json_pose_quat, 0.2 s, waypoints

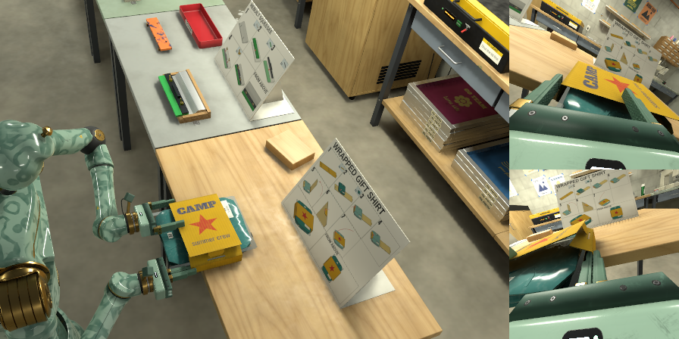R 523 -94 21, 100 -2 0, -2 -100 -1, 0. L 534 107 46, 100 -2 1, -2 -96 27, 110. Base. Camera 228 -954 1409, 32 61 -72, 92 -37 10
{"right": {"position": [0.523, -0.094, 0.021], "rotation": [0.005, 0.708, -0.011, 0.706], "gripper": 0.000}, "left": {"position": [0.534, 0.107, 0.046], "rotation": [0.104, 0.700, 0.087, 0.702], "gripper": 0.110}, "base": [0.000, 0.000, 0.000]}

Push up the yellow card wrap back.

{"right": {"rotation": [0.005, 0.707, -0.010, 0.707]}, "left": {"position": [0.533, 0.105, 0.046], "rotation": [0.103, 0.703, 0.087, 0.698]}}
